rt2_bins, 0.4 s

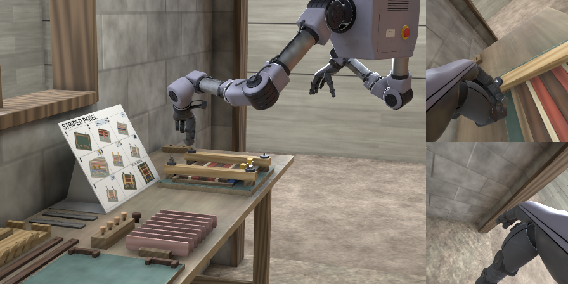R 480 -340 237, 0 0 -100, 100 0 0, 96, tips 15 -12 123, 26 105 124, 5 106 125, -16 106 122, -40 102 103. L 453 447 128, 0 0 -100, -66 75 0, 10, tips 15 -32 124, 21 -57 126, 5 -57 126, -12 -43 56, -28 -40 50. Base. Camera -1305 1922 597, 73 -66 -20, -67 -74 1

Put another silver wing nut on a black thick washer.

0 128 128 128 128 128 128 0 128 128 128 128 128 128 128 128 128 128 128 128 128 128 128 179 87 123 128 128 68 255 128 125 127 127 129 128 128 129 127 128 128 128 128 128 128 128 128 128
